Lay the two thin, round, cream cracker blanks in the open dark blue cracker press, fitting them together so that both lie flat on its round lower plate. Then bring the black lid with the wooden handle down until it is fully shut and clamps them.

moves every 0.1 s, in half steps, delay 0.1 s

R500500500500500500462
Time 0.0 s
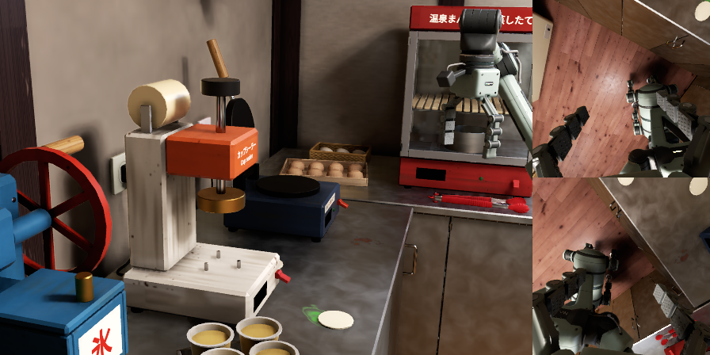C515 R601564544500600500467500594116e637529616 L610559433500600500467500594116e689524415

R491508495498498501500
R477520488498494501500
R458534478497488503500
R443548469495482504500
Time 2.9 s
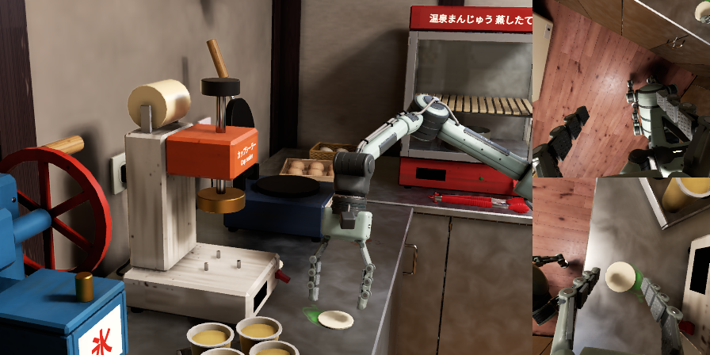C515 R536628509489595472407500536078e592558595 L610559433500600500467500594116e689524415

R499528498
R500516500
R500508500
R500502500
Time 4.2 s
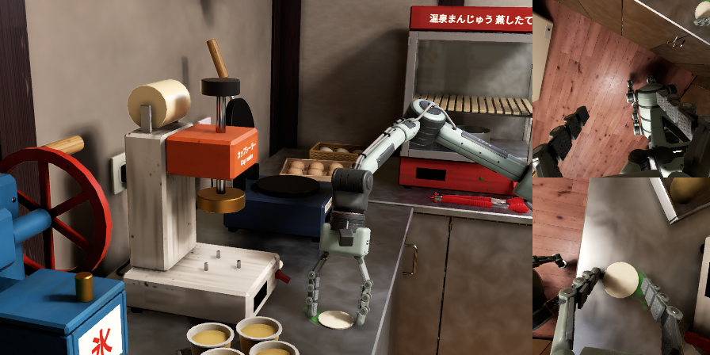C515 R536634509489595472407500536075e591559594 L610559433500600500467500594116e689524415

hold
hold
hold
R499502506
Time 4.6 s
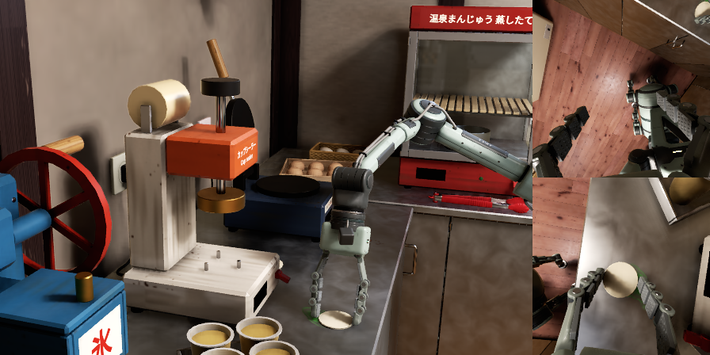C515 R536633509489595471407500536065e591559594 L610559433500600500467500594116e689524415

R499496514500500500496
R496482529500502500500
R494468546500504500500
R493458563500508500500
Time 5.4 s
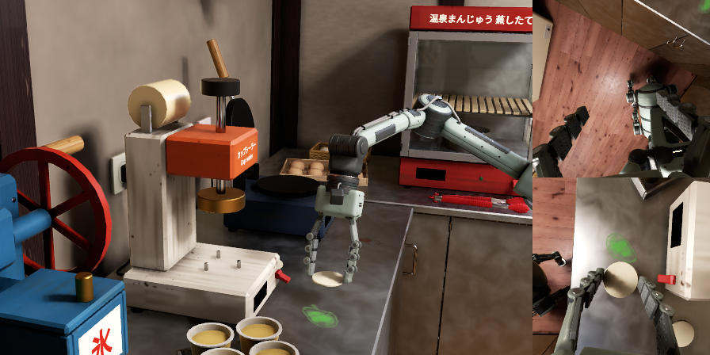C515 R534619533486595473411500546065e601558612 L610559433500600500467500594116e689524415

R489456593502516499500
R489458593500516500500
R488460596500516500500
R490464597502518499500
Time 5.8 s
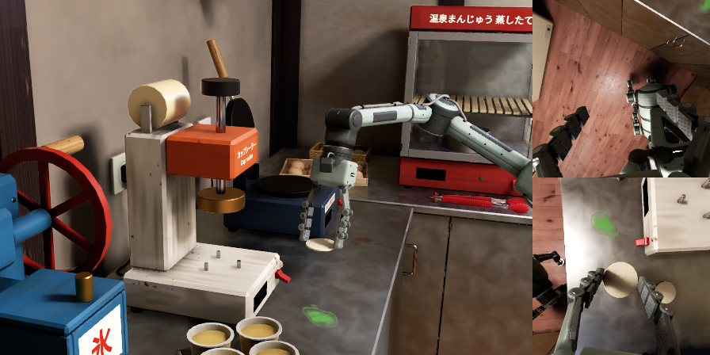C515 R532611551483595474417500555065e607559620 L610559433500600500467500594116e689524415

R488466598503518500500
R488470598503518500500
R488472598502518499500
R487474600502518499500
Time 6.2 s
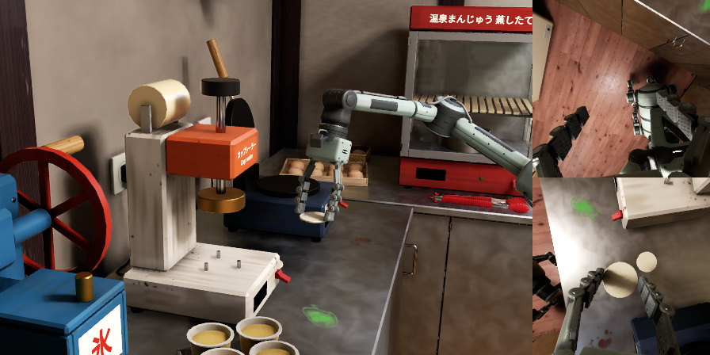C515 R530603575479595477426500567065e615563630 L610559433500600500467500594116e689524415

R487476600500518500500e516520523
R488478601501518502500
R488482601503518500500
R486482602502518499500
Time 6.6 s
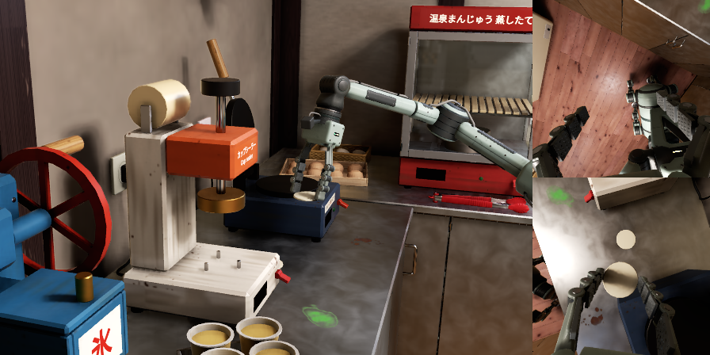C515 R528598595477595479434500575065e618566634 L610559433500600500467500594116e689524415

R486486602502516499500
R488490604501516502500
R488492604501516502500
R488496604503516500500
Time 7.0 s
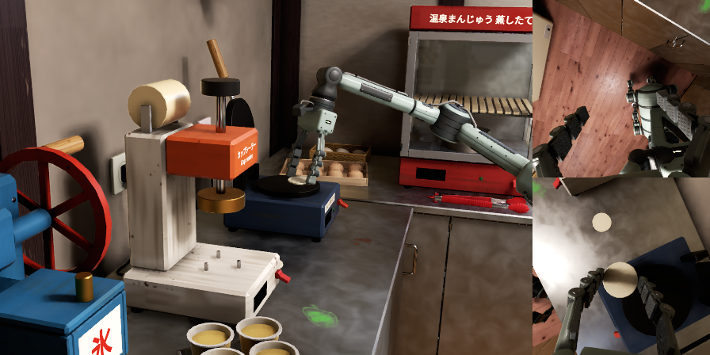C515 R525596617475595482444501583065e620567636 L610559433500600500467500594116e689524415

R486500602503516500500
R487504597503514500500
R488508586503512500500
R489508569503508500500
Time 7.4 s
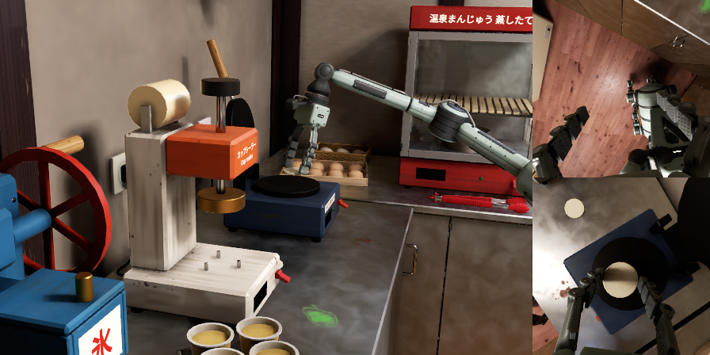C515 R523596641473595485454501589065e618566634 L610559433500600500467500594116e689524415

R491508549501506502500
R495504528501504502500
hold
R498500501
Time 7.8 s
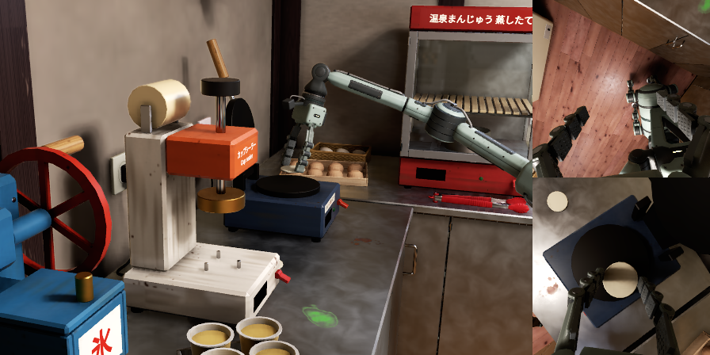C515 R522597648472595486457500590065e616566633 L610559433500600500467500594116e689524415

hold
hold
R501512502
R503524503
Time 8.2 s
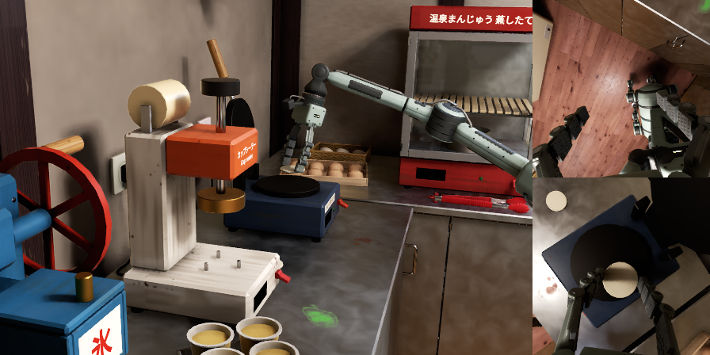C515 R522598648472595487456500590065e616567633 L610559433500600500467500594116e689524415

R504528505
R504524502
R503518503
R501512502
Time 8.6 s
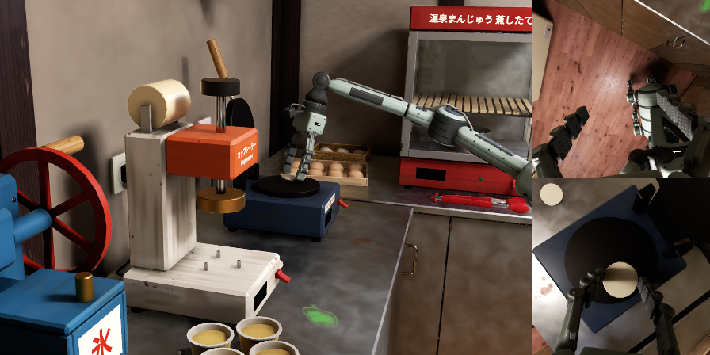C515 R523604649472595487457500590065e618570636 L610559433500600500467500594116e689524415

hold
hold
hold
R500502500500500500513
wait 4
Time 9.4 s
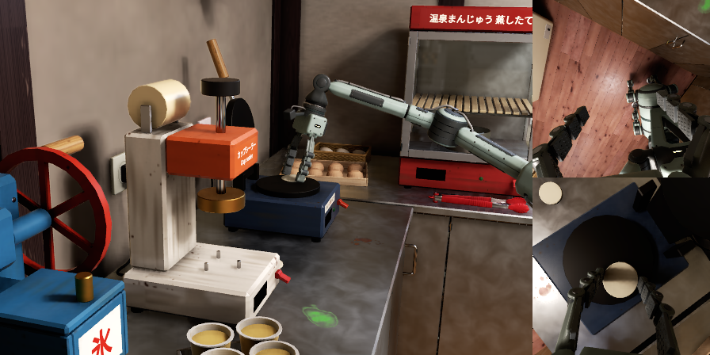C515 R523604649472595487457500590066e619570636 L610559433500600500467500594116e689524415

hold
hold
hold
R498494494
R496486485
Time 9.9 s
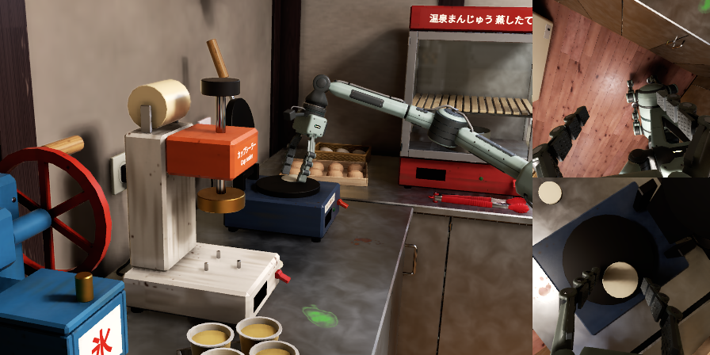C515 R523604649472595487457500590078e619570636 L610559433500600500467500594116e689524415

R492478465502498499500
R487474441502496499500
R483480418502492499500
R479494403502488496500
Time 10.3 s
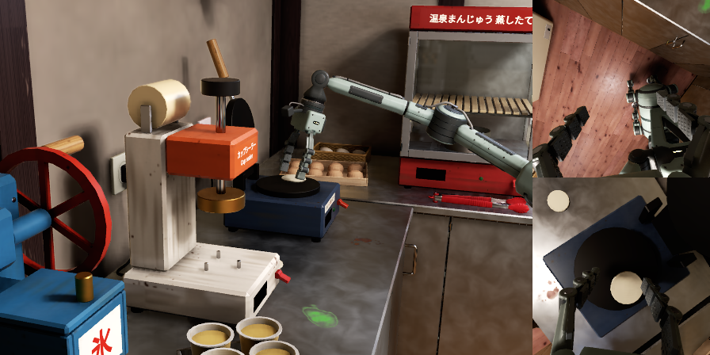C515 R521600639473595487455500589078e617566633 L610559433500600500467500594116e689524415

R477506397502486496500
R477518397502484496500
R478524399502484496500
R478530399503482497500e470500470
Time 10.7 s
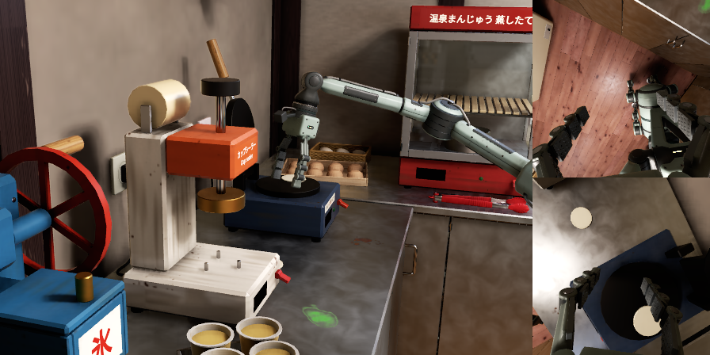C515 R515602617478597486445499584078e611563626 L610559433500600500467500594116e689524415

R479534400502482499500
R479538403500484497500
R479540406502484496500
R479546406502484496500
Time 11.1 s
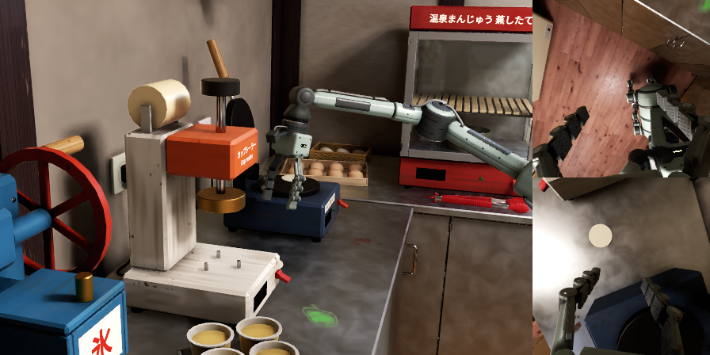C515 R510610595482597486435499576078e603563618 L610559433500600500467500594116e689524415

R481550414500486497500
R484550428502488499500
R488542445502492499500
R492532462500494500500
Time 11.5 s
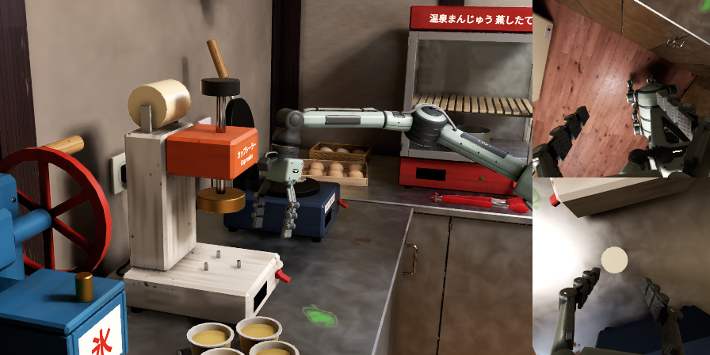C515 R506621577486598486427500569078e596565609 L610559433500600500467500594116e689524415

R493520480
hold
R500500500
hold
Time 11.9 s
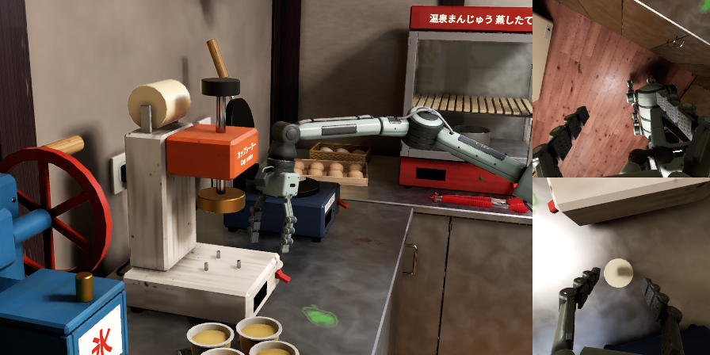C515 R505624574487598486426500567078e595565608 L610559433500600500467500594116e689524415

R500500500
R500510497
R501526494
R499536493
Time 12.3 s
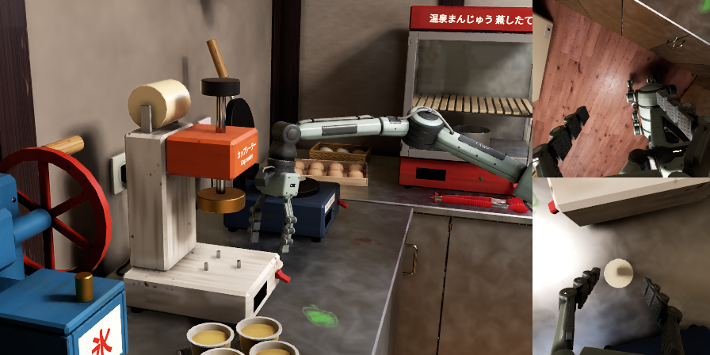C515 R505626573486598485426500567078e595566608 L610559433500600500467500594116e689524415

R499538493
R501530494
R500520500
R500510500
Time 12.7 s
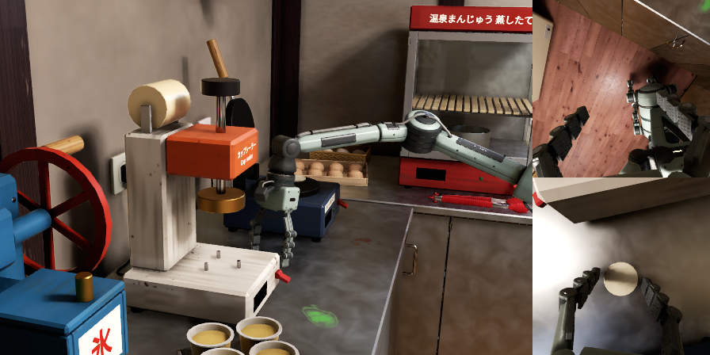C515 R505632572487598486426500567078e594568608 L610559433500600500467500594116e689524415

hold
hold
R500500500
hold
R500500500500500500484
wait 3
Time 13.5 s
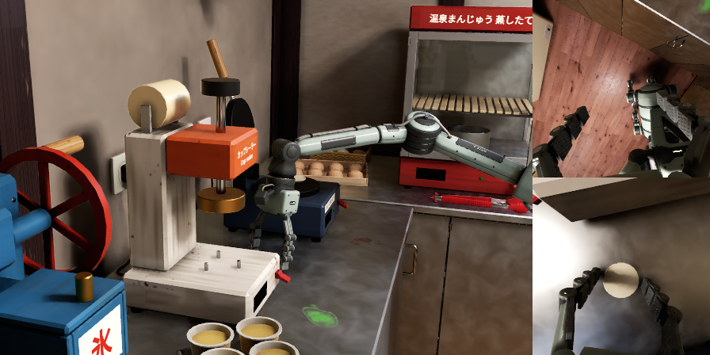C515 R505634572486598485426500567078e594568609 L610559433500600500467500594116e689524415

hold
hold
hold
hold
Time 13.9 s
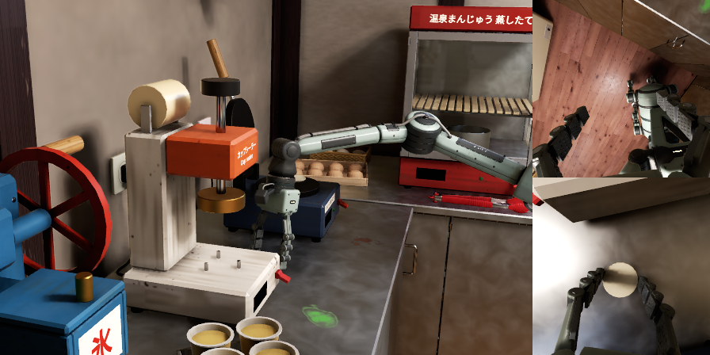C515 R505633572486598485426500567065e594568609 L610559433500600500467500594116e689524415

R499500506500500500496
R502490512
R504472523
R505452535500502500500
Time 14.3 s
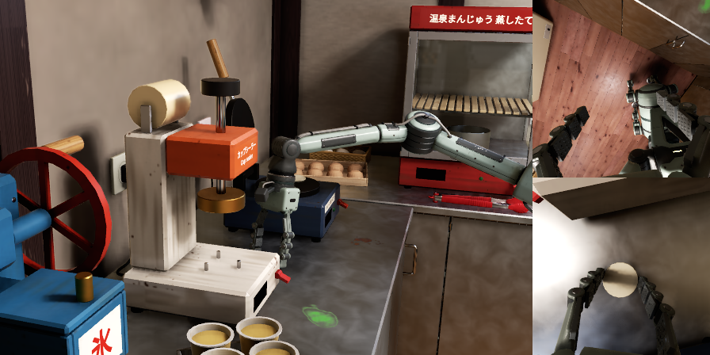C515 R506631574486598485426500567065e595568610 L610559433500600500467500594116e689524415

R507436552500504500500
R508426566502506499500
R510422572502506499500
R512422576500508500500
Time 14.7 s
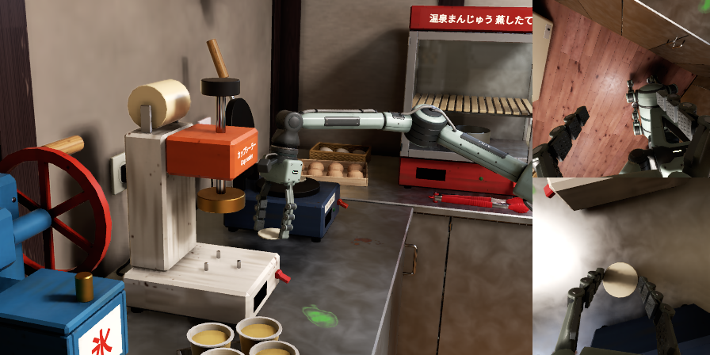C515 R508615588486598486429500570065e599564614 L610559433500600500467500594116e689524415

R512428583500508500500
R512438589502508499500
R513450593502508499500
R515460599502508499500
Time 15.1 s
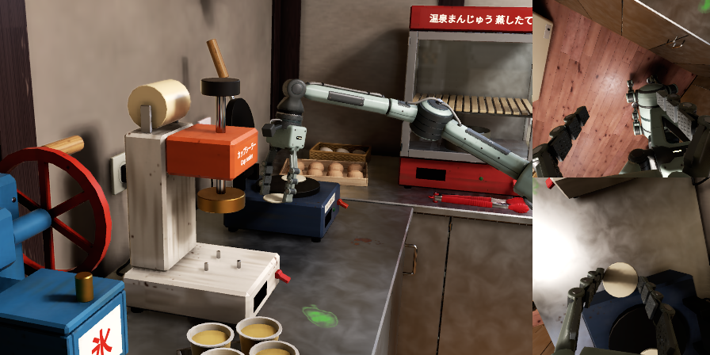C515 R511601607485598486433500574065e603561616 L610559433500600500467500594116e689524415

R514474598502506499500
R512486589501504502500
R509498573501504502500
R507502552502504499500
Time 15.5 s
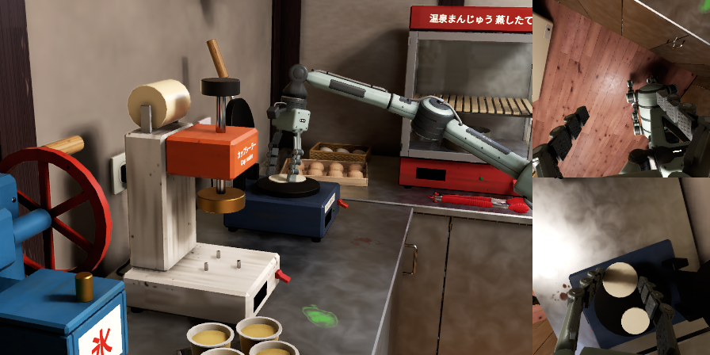C515 R514597626484598487436500577065e603562618 L610559433500600500467500594116e689524415

R503504529502502499500
R501502510
hold
R500500500
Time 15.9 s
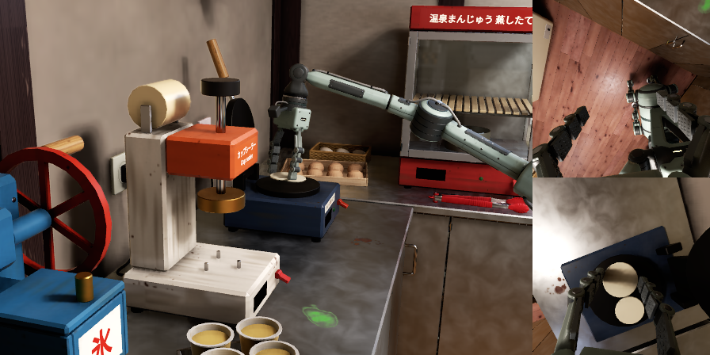C515 R514598630485598488437500577065e603562617 L610559433500600500467500594116e689524415

hold
R500508500
R498518501500502500500
R500526503500504500500
R498526501500504500500
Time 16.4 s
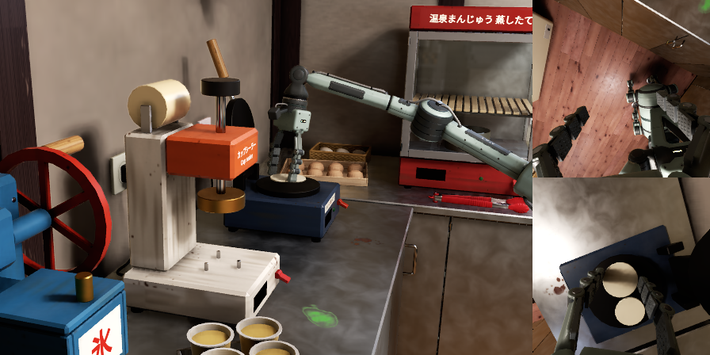C515 R514600630485598488437500578065e604563619 L610559433500600500467500594116e689524415

R500522503
R500516500
R500508500
R500502500
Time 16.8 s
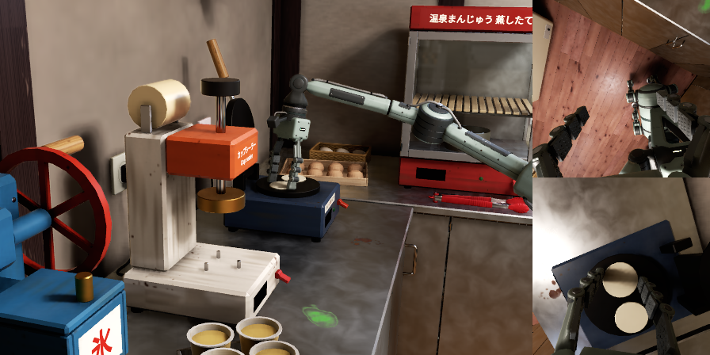C515 R514604631485598488439500579065e605565621 L610559433500600500467500594116e689524415

hold
hold
R500502500500500500513
hold
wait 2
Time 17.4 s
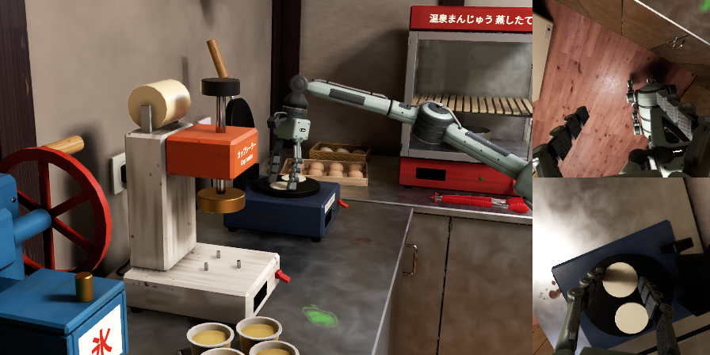C515 R514605631485598488439500579068e605565621 L610559433500600500467500594116e689524415

hold
R500500500
R501492502
R503480500
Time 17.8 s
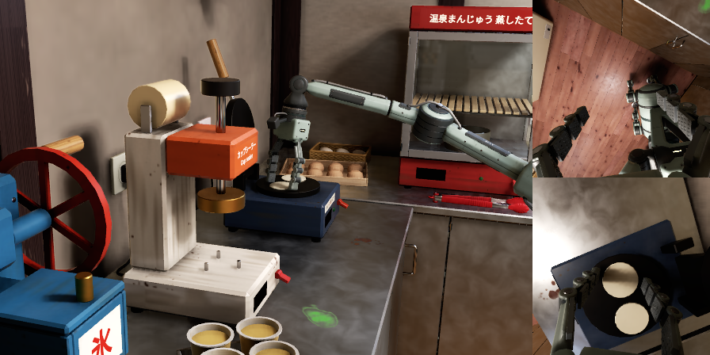C515 R514604631485598488439500579078e605565621 L610559433500600500467500594116e689524415

R503460500498504504500
R504438502496508511500
R505422503493512519500
R505416506491516526500
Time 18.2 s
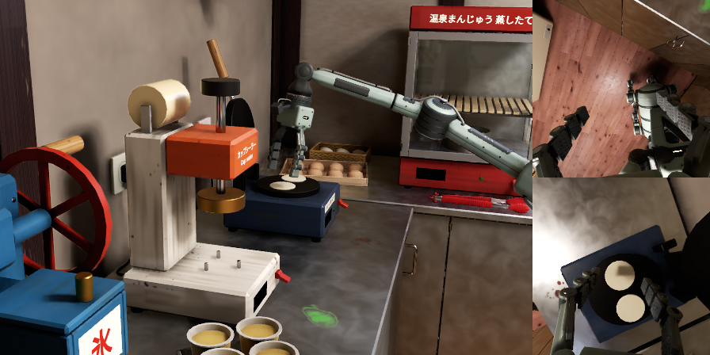C515 R515592631476596486443498582078e609561623 L610559433500600500467500594116e689524415

R503418510490518529500
R500422513490518529500
R500424516489518527500
R500426516489518527500
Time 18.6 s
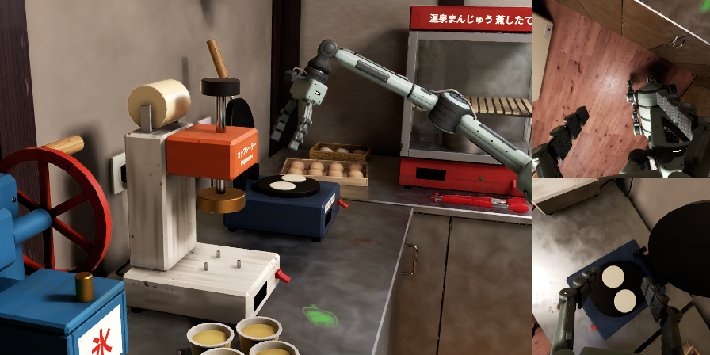C515 R516574634454587484456493590078e619560631 L610559433500600500467500594116e689524415

R498430520490518529500
R497430521489518530500
R495432522489518530500
R496432524489518530500
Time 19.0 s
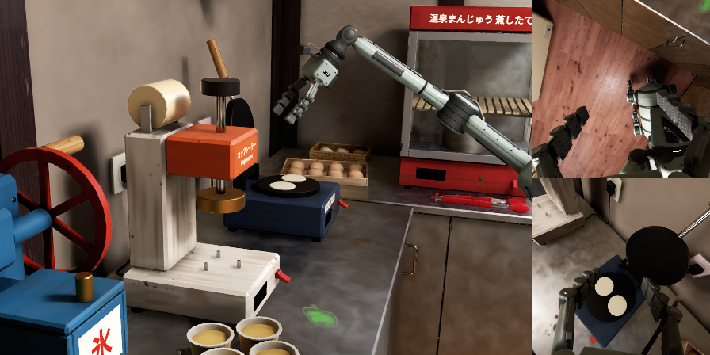C515 R515559638433573486471492595078e626562637 L610559433500600500467500594116e689524415

R492434525490518529500
R486436527490518529500
R473440527492518530500
R462446526492518530500
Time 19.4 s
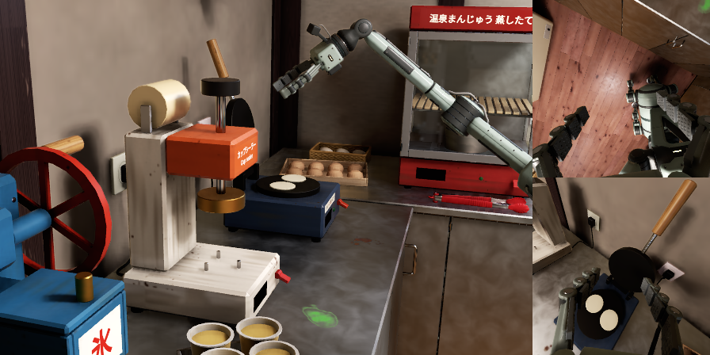C515 R512544644417556492486494599078e629563639 L610559433500600500467500594116e689524415

R449454527489518530500
R440462524489518530500
R430472522490518529500
R423482520490518529500
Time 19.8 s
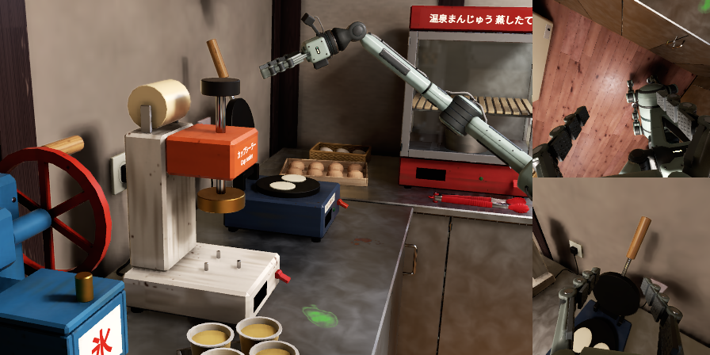C515 R499536650407536500500500600078e625562637 L610559433500600500467500594116e689524415

R420492517490518529500
R421498514492516525500
R428502510494512518500
R438506507
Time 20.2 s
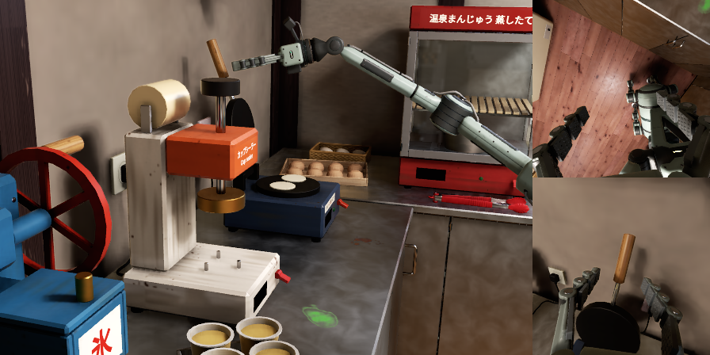C515 R483535653402519509511508599078e617561630 L610559433500600500467500594116e689524415

R451508504
R466508503
R480504501
R490502501
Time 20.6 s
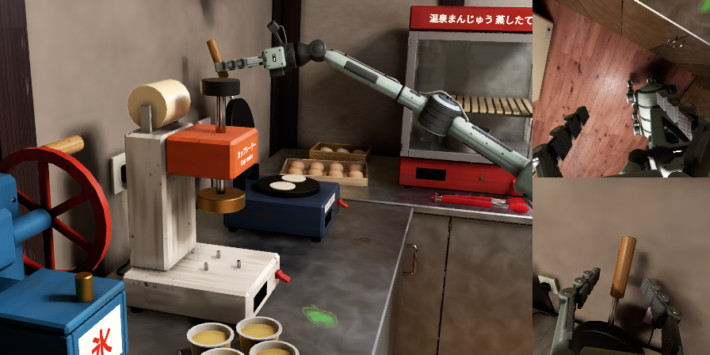C515 R475536654402518509511508599078e608560622 L610559433500600500467500594116e689524415

hold
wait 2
R500500500500500500460
R500500500500500500460
R500500500500500500460
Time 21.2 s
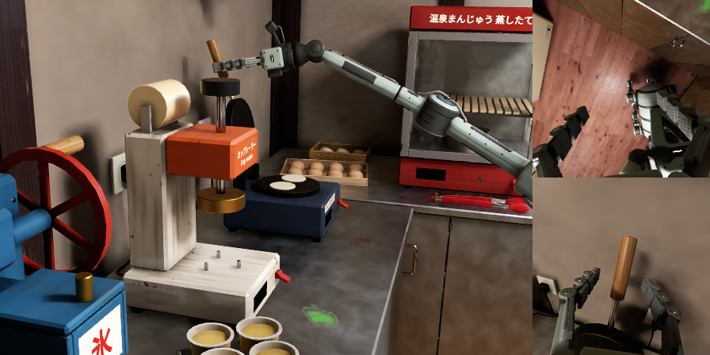C515 R474536654402518510511508599078e607560621 L610559433500600500467500594116e689524415

R500500500500500500460
R500500500500500500460
R500500500500500500468
hold
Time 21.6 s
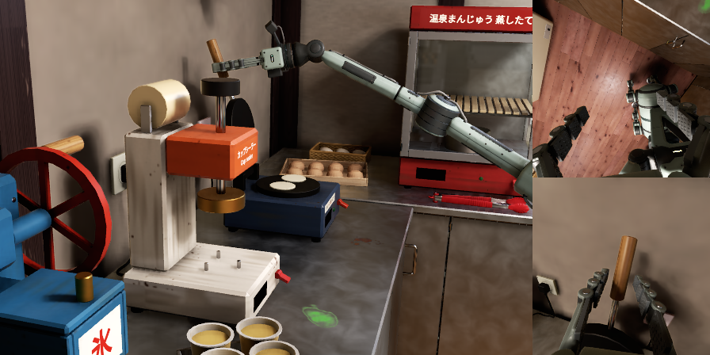C515 R474536654402518510511508599036e607560621 L610559433500600500467500594116e689524415

hold
hold
hold
R506500501501498502497
R512500495500494503500
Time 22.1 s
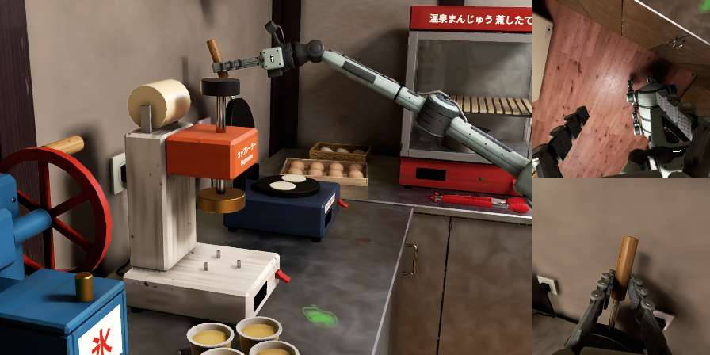C515 R474536654402518509511508599025e608560622 L610559433500600500467500594116e689524415

R526496491499490506500
R545494486502488509500
R564494480504482515500
R579496473507478518500
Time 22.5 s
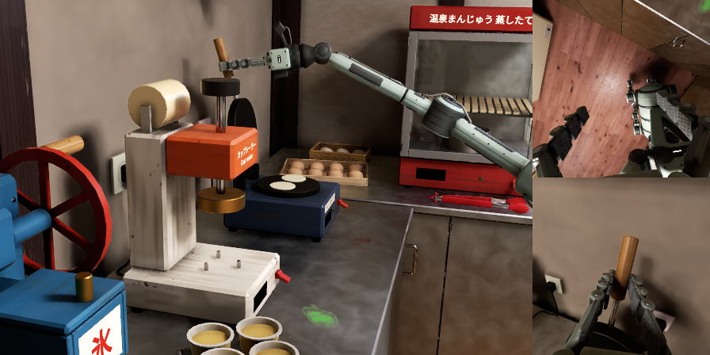C515 R481535651401512503504507600025e619566635 L610559433500600500467500594116e689524415

R585500471508474516500
R585506471512474514500
R582514471514474514500
R579520470517474514500
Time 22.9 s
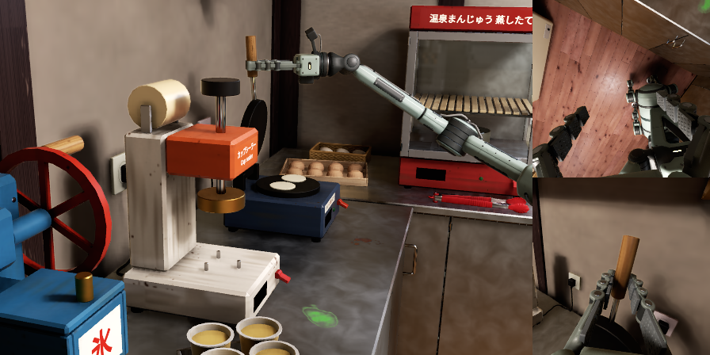C515 R500535646401499486486500599025e631586646 L610559433500600500467500594116e689524415

R578524472520474512500
R573530473522476511500
R569534474525478511500
R566540476527478511500
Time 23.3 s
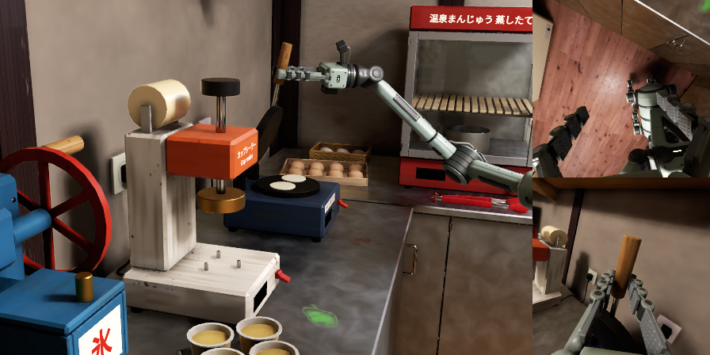C515 R517539640405493468470484594025e637604649 L610559433500600500467500594116e689524415

R563544476529480510500e519560497
R559548477529482510500e520554496
R556552480529484510500
R551554481530486511500
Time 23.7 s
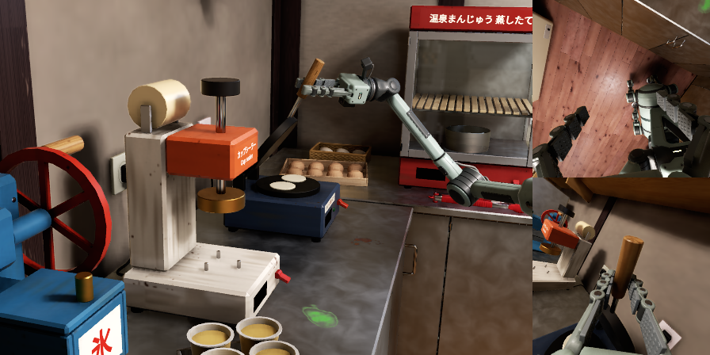C515 R531548635411493455460462584025e641618647 L611559433500600500467500594116e689524415

R548558483532490510500
R545560486533492512500
R541562487531494513500
R538564489531494513500
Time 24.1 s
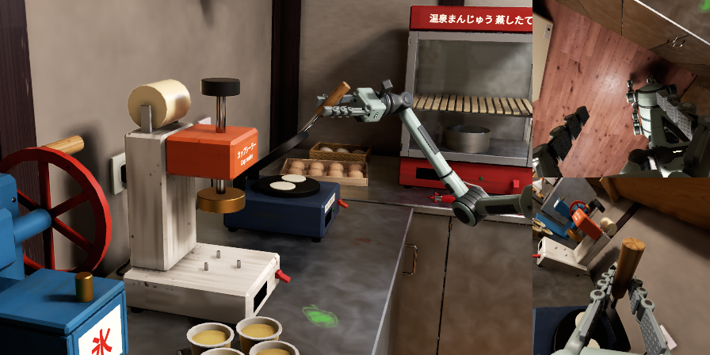C515 R543560630415496448459441570025e645631644 L611559433500600500467500594116e689524415

R534568490533496514500e529550481
R530570493533498514500e533550480
R526572494531500516500
R523572496530502517500
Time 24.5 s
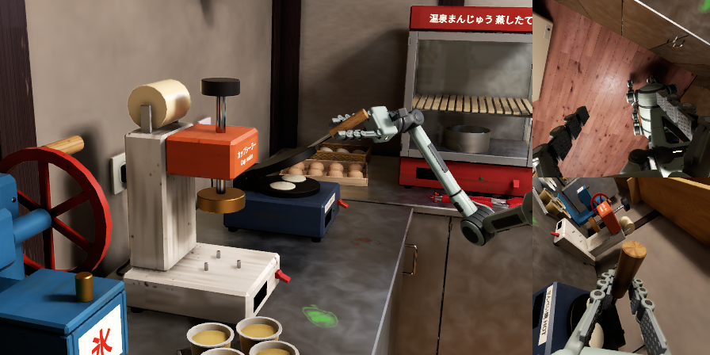C515 R551574627416500445466422553025e651643638 L611559433500600500467500594116e689524415

R519570497527504517500
R516566500524504516500
R511560501520504517500
R507550502513502518508
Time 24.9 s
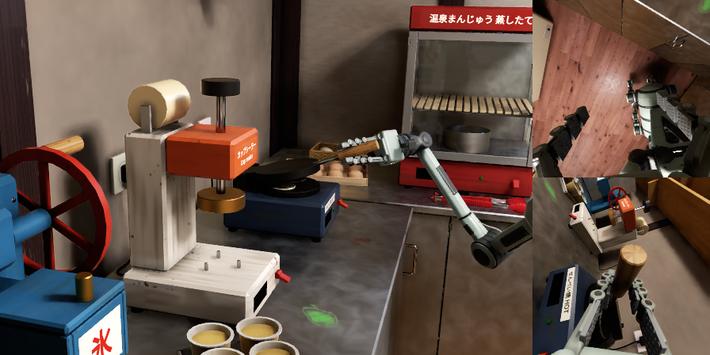C515 R555587626415499447476411540025e656652632 L610559433500600500467500594116e689524415

R504540505506500516507e514536467
R501532504503500513500
R499524506503502510500
R499518506504502507500
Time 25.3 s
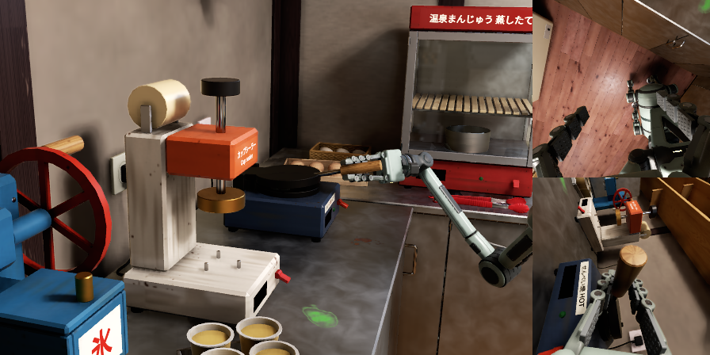C515 R557597625415492447488407534025e659662622 L610559433500600500467500594116e689524415

R499512506
R498510507500500503500
R498510507500500503500
hold
